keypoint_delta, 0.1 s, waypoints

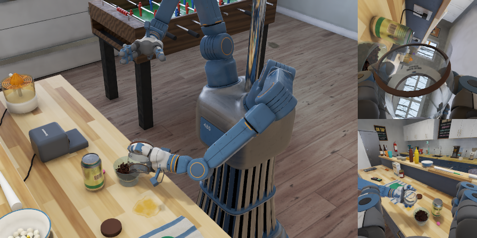R -128 609 1306, -19 7 -98, -98 7 19, 115, tips 0 -72 116, 15 70 117, -15 70 117. L -138 842 1045, -93 5 37, -19 -92 -35, 66, tips 0 43 114, 16 -44 116, -15 -46 117. Camera 1012, 0 55 83, 100 0 0

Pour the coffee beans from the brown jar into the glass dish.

R500499500 L513499482511519532492504471t500485497i500515497m501517497
